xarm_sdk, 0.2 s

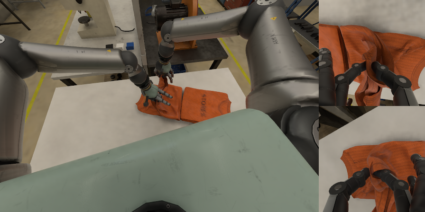R 598 -178 174, 18 4 -98, -46 -88 -12, 0, tips 0 -11 145, 23 78 145, 0 7 147, -23 78 145. L 430 -95 166, -9 -31 -95, 47 83 -31, 0, tips 0 7 146, 23 -83 144, 0 -10 148, -23 -89 140. Base. Camera 117 -19 736, 42 -13 -90, -29 -96 0
right.set_servo_cartesian([598.0, -177.6, 174.1, -173.1, -8.0, -28.6])
right.set_gripper_position(2)
right.move_thumb(0.0, -10.9, 145.3)
right.move_index(23.0, 77.8, 145.0)
right.move_middle(0.0, 7.0, 147.1)
right.move_ring(-23.0, 77.6, 144.9)
left.set_servo_cartesian([430.1, -94.6, 165.9, -161.8, 4.3, 151.7])
left.set_gripper_position(0)
left.move_thumb(0.0, 7.1, 145.8)
left.move_index(23.0, -83.1, 143.6)
left.move_middle(0.0, -10.4, 147.8)
left.move_ring(-23.0, -89.2, 139.9)
base.move(0.0, 0.0, 0.0)

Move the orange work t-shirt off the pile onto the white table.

right.set_servo_cartesian([605.2, -162.7, 155.1, -175.7, -10.0, -28.7])
right.set_gripper_position(0)
right.move_thumb(0.0, 2.6, 139.3)
right.move_index(23.0, 78.4, 144.9)
right.move_middle(0.0, -14.1, 136.5)
right.move_ring(-23.0, 77.8, 144.7)
left.set_servo_cartesian([436.9, -80.4, 148.1, -161.0, 4.9, 151.7])
left.move_thumb(0.0, -8.1, 138.2)
left.move_index(23.0, -88.4, 139.7)
left.move_middle(0.0, 11.6, 136.7)
left.move_ring(-23.0, -89.6, 139.9)
base.move(0.1, 0.1, 0.0)
